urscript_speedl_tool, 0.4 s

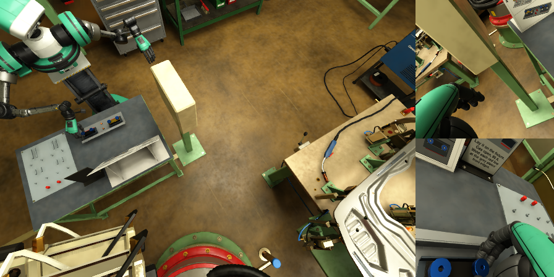R -858 1227 487, 0 100 0, 0 0 -100, 17, tips 14 30 124, 24 63 125, 6 61 125, -10 43 56, -22 42 51. L -419 1037 999, 0 100 0, -63 0 78, 96, tips 15 12 123, 21 -106 124, 4 -106 125, -13 -107 122, -28 -104 102. Base. Camera 1415, 2 94 35, 100 -2 0

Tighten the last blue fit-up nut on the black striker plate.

speedl(in_tool([0.000, 0.000, 0.000, 0.00, 0.00, 0.35]), a=5) # right
rq_move(249) # right
set_thumb([0.000, 0.005, 0.000]) # right
set_index([-0.001, -0.004, -0.002]) # right
set_middle([0.000, -0.003, -0.002]) # right
set_ring([0.000, 0.000, 0.000]) # right
set_little([0.000, 0.000, 0.000]) # right
speedl(in_tool([0.000, 0.000, 0.000, 0.00, 0.00, 0.00]), a=5) # left
rq_move(0) # left
set_thumb([0.000, 0.000, 0.000]) # left
set_index([0.000, 0.000, 0.000]) # left
set_middle([0.000, 0.000, 0.000]) # left
set_ring([0.000, 0.000, 0.000]) # left
set_little([0.000, 0.000, 0.000]) # left
set_base([0.000, 0.000, 0.000])
